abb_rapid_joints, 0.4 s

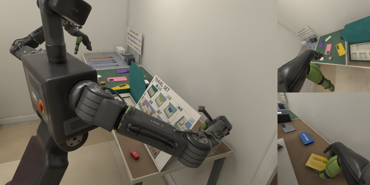R joints 61 53 -72 66 113 -42 -10, 589 -291 45, -10 49 -87, 98 21 1, 46, tips 15 4 125, 15 87 125, 6 43 74, -10 40 66, -21 39 59. L joints 121 100 -82 123 84 -95 35, 334 452 330, 0 0 -100, -97 -26 0, 96, tips 15 12 123, 21 -106 124, 4 -106 125, -13 -107 122, -28 -104 102. Torso joints 461. Base. Camera -197 -668 680, 60 65 -47, 76 -65 6
T_ROB_R: MoveAbsJ [60.5,52.7,-71.8,65.7,113.1,-42.4,-10.2], vmax, fine, tool0;
T_ROB_R: g_MoveTo 46.1;
T_ROB_R: Set_thumb [15.0,4.1,124.6];
T_ROB_R: Set_index [15.2,86.9,125.3];
T_ROB_R: Set_middle [6.3,43.5,73.8];
T_ROB_R: Set_ring [-9.6,39.9,65.5];
T_ROB_R: Set_little [-21.2,38.8,59.0];
T_ROB_L: MoveAbsJ [121.2,99.8,-82.4,122.7,83.8,-95.2,34.7], vmax, fine, tool0;
T_ROB_L: g_MoveTo 96.0;
T_ROB_L: Set_thumb [15.1,12.0,123.1];
T_ROB_L: Set_index [21.1,-105.7,124.2];
T_ROB_L: Set_middle [4.0,-106.2,125.3];
T_ROB_L: Set_ring [-12.5,-106.9,121.5];
T_ROB_L: Set_little [-28.1,-104.4,102.2];
Set_torso [461.4];
Set_base [0.0,0.0,0.0];

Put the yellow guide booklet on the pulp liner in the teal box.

T_ROB_R: MoveAbsJ [58.6,50.9,-72.6,62.4,115.8,-40.5,-14.6], vmax, fine, tool0;
T_ROB_R: g_MoveTo 46.0;
T_ROB_R: Set_thumb [15.0,5.4,124.3];
T_ROB_R: Set_index [15.3,88.7,125.3];
T_ROB_R: Set_middle [6.3,43.4,74.3];
T_ROB_R: Set_ring [-9.8,39.9,66.4];
T_ROB_R: Set_little [-21.2,39.0,59.9];
T_ROB_L: MoveAbsJ [121.1,99.9,-82.5,122.8,83.8,-95.0,34.7], vmax, fine, tool0;
